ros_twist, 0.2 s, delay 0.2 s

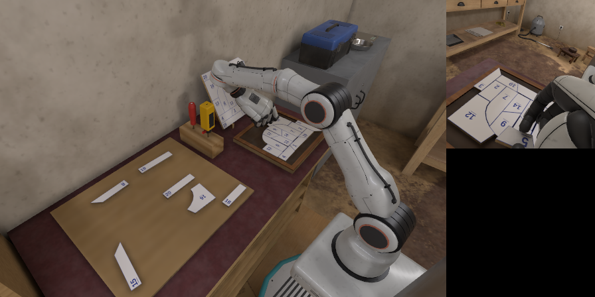R 634 -165 83, 12 -34 -93, -95 -31 -1, 9, tips 25 46 155, 25 89 157, 9 64 89, -14 61 80, -31 59 72. Base. Camera 80 575 744, 54 -50 -67, -68 -74 1

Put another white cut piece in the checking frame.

twist: {linear: {x: 0.007, y: -0.022, z: -0.076}, angular: {x: -0.01, y: 0.00, z: -0.19}}
gripper: {position: 0.000}
thumb: {thumb_x: 0.000, thumb_y: 0.000, thumb_z: 0.000}
index: {index_x: 0.000, index_y: 0.000, index_z: 0.000}
middle: {middle_x: 0.000, middle_y: 0.000, middle_z: 0.000}
ring: {ring_x: 0.000, ring_y: 0.000, ring_z: 0.000}
little: {little_x: 0.000, little_y: 0.000, little_z: 0.000}
cmd_vel: {linear: {x: 0.000, y: 0.000}, angular: {z: 0.00}}
